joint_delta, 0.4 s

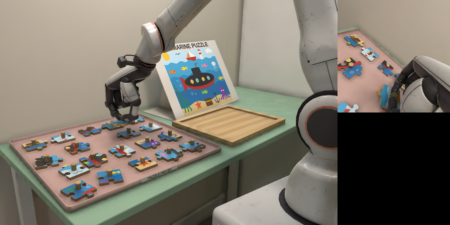R joints -12 12 115 2 18 -13, 637 153 63, 0 1 -100, 97 25 0, 0, tips 24 48 154, 26 77 157, 9 62 92, -14 58 82, -31 58 74. Torso joints 372. Base. Camera -204 538 374, 80 -53 -30, -55 -83 -1

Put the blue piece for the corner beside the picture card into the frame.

R575503496787572047500t501505498i501494497m500502497r499502499l500501498 B500500500
